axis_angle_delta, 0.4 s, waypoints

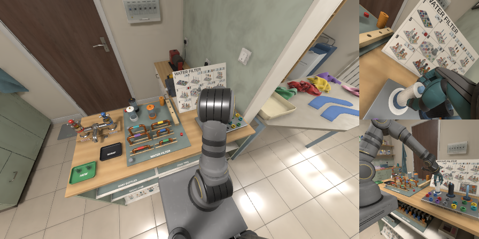R 472 -215 944, 1 2 -100, 97 -26 1, 29, tips 13 16 105, 19 58 106, 4 58 105. Base. Head -19 51. Camera 11 134 1543, 60 -20 -78, -32 -95 0

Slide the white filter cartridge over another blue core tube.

position: 0.1 0.1 1.9; gripper: 3.4; thumb: 0.0 -0.3 0.0; index: 0.0 0.3 0.0; middle: 0.0 0.3 0.0
base: 0.0 0.0 0.0
